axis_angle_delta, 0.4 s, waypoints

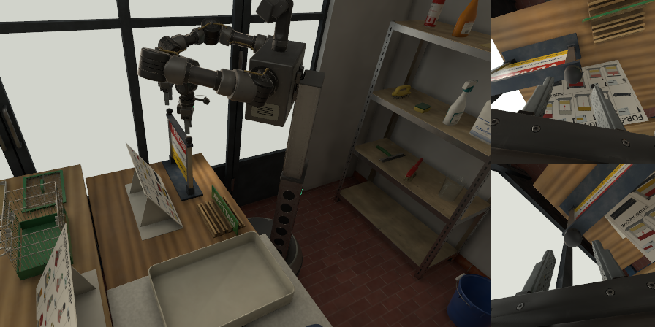R 600 -10 415, 0 1 -100, -23 97 1, 55. L 385 211 413, -1 0 -100, -30 95 0, 55. Base. Camera -186 1386 1165, 19 -79 -59, -95 -29 7

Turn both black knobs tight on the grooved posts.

done
